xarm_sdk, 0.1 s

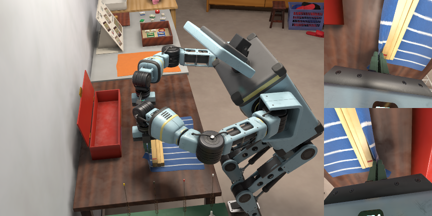R 586 -80 75, 1 0 -100, 100 -10 1, 3. L 604 173 77, 0 0 -100, -100 8 0, 4. Base. Camera 674 1359 1154, -10 -80 -59, -99 16 -5
right.set_servo_cartesian([585.6, -80.0, 75.3, 179.5, -0.1, 84.5])
right.set_gripper_position(21)
left.set_servo_cartesian([604.4, 173.2, 76.6, -180.0, 0.1, -94.8])
left.set_gripper_position(29)
base.move(0.0, 0.0, 0.0)

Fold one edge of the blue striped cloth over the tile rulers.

right.set_servo_cartesian([549.0, -76.3, 75.5, 179.8, 0.0, 84.5])
right.set_gripper_position(40)
left.set_servo_cartesian([567.9, 176.9, 77.1, -180.3, 0.1, -94.8])
left.set_gripper_position(45)
